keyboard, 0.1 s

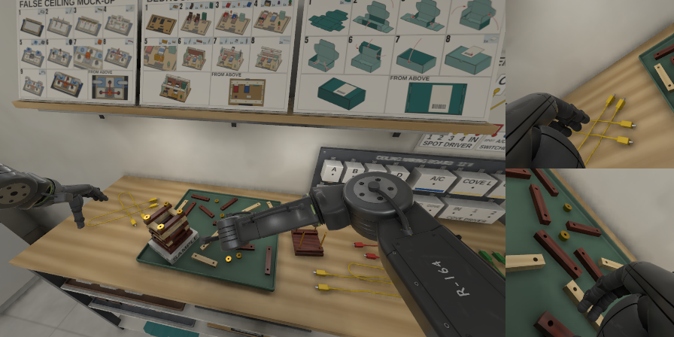R -52 523 338, 1 100 0, 5 0 100, 22, tips 12 22 104, 20 57 105, 6 57 105, -9 34 56, -18 32 50. L -460 375 333, 0 100 0, 11 0 -99, 81, tips 13 10 103, 18 -89 104, 3 -90 105, -11 -90 102, -24 -88 86. Base. Head 9 34. Camera 578, 0 56 83, 100 0 0

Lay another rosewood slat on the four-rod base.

R> f5 x1
